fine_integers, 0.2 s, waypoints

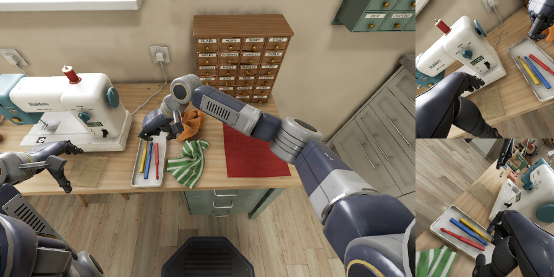R 468 168 372, 0 0 -100, -7 100 0, 28, tips 16 17 107, 16 76 108, 6 44 74, -10 40 66, -21 39 60. L 330 380 430, 0 0 -100, -98 -17 0, 96, tips 15 12 123, 21 -106 124, 4 -106 125, -13 -107 122, -28 -104 102. Base. Head 0 55. Camera 105 1 903, 57 0 -82, 0 -100 0
46764,16793,37165,1145,-31386,37,2780,1641,1681,10709,1620,7559,10782,607,4364,7440,-962,4050,6634,-2115,3942,5993,32996,38007,42996,24054,-20192,-26,9600,1504,1200,12308,2111,-10567,12423,402,-10621,12530,-1255,-10689,12155,-2815,-10437,10222,0,0,0,7,9609

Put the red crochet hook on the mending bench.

47462,19274,34427,1813,-31347,51,2119,1640,2189,10659,1618,7074,10785,609,4366,7466,-968,4079,6629,-2077,3965,5920,33001,37998,42991,24062,-20201,-11,9600,1504,1200,12308,2111,-10567,12423,402,-10621,12530,-1255,-10689,12155,-2815,-10437,10222,-15,8,-1,14,9605
